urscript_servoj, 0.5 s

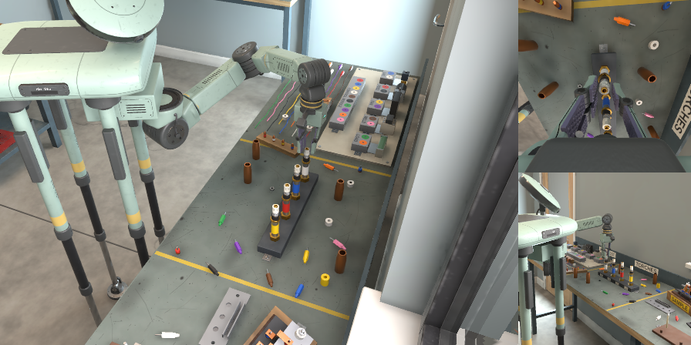R joints -41 108 69 102 67 105 52, 662 -110 1009, 0 0 -100, 87 -49 0, 24. Torso joints 603. Base. Camera 444 -1230 1854, 5 76 -64, 100 -6 0
servoj([-0.7143, 1.8915, 1.2077, 1.7833, 1.1630, 1.8374, 0.8998])
rq_move(204)
set_torso([0.603])
set_base([0.000, 0.000, 0.0000])

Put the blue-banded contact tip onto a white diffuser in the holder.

servoj([-0.8949, 1.9871, 1.1591, 1.7585, 1.0613, 1.8567, 0.5120])
